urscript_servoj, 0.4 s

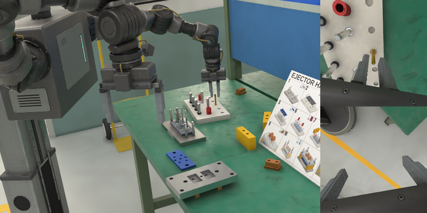R joints 150 51 -136 123 -76 31 -112, 410 -390 1221, 0 0 -100, 99 -13 0, 110. L joints 84 53 -119 50 -60 18 4, 521 626 896, 0 0 -100, 100 3 0, 20. Torso joints 833. Base. Camera 646 -1220 1568, -19 91 -36, 98 16 -11
servoj([2.6139, 0.8922, -2.3706, 2.1421, -1.3275, 0.5402, -1.9486]) # right
rq_move(0) # right
servoj([1.4664, 0.9317, -2.0804, 0.8806, -1.0504, 0.3131, 0.0777]) # left
rq_move(209) # left
set_torso([0.833])
set_base([0.000, 0.000, 0.0000])

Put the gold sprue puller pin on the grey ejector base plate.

servoj([1.4262, 0.9143, -2.0773, 0.8466, -1.0197, 0.3244, 0.0758]) # left
set_base([0.000, 0.000, 0.0004])
